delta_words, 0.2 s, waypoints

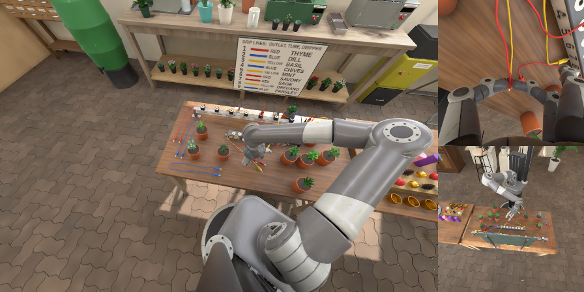R 206 790 356, 22 98 4, 79 -20 59, 7, tips 0 -18 159, 30 102 173, 0 12 160, -30 99 175. Base. Head 35 61. Camera 857, 0 87 49, 100 0 0

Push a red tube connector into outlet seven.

R up 3 away 1 tipaway 0 close 7t500516490i500496502m500476485r500497501 B500500500
